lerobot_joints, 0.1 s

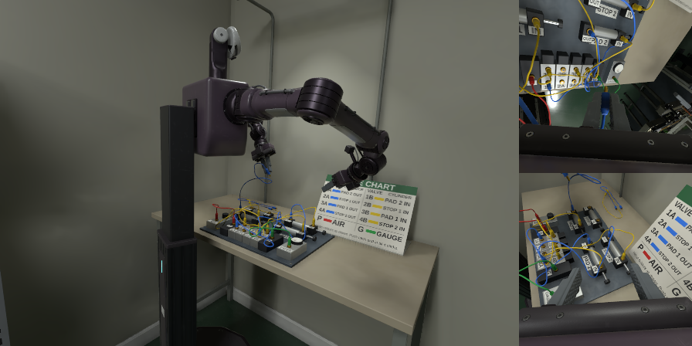R joints 82 92 -101 102 -50 49 20, 399 -316 1130, 10 82 -56, 99 -6 9, 70. L joints 93 53 -102 134 -48 6 17, 322 15 1148, -7 -58 -81, 47 -74 49, 12. Torso joints 913. Base. Camera -381 -991 1339, 54 83 -16, 84 -54 4
{"right_j1.pos": 82.5, "right_j2.pos": 92.1, "right_j3.pos": -101.1, "right_j4.pos": 102.4, "right_j5.pos": -50.1, "right_j6.pos": 48.9, "right_j7.pos": 19.6, "right_grip.pos": 63, "left_j1.pos": 93.3, "left_j2.pos": 53.5, "left_j3.pos": -101.7, "left_j4.pos": 133.7, "left_j5.pos": -47.8, "left_j6.pos": 6.1, "left_j7.pos": 16.5, "left_grip.pos": 11, "t1.pos": 913.2, "forward.pos": 0.0, "left.pos": 0.0, "turn_left.pos": 0.0}

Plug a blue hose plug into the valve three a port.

{"right_j1.pos": 82.5, "right_j2.pos": 92.2, "right_j3.pos": -101.1, "right_j4.pos": 102.5, "right_j5.pos": -50.2, "right_j6.pos": 49.0, "right_j7.pos": 19.6, "right_grip.pos": 63, "left_j1.pos": 89.0, "left_j2.pos": 45.8, "left_j3.pos": -104.2, "left_j4.pos": 134.4, "left_j5.pos": -46.3, "left_j6.pos": 1.1, "left_j7.pos": 31.7, "left_grip.pos": 0, "t1.pos": 912.6, "forward.pos": 0.0, "left.pos": 0.1, "turn_left.pos": 0.0}
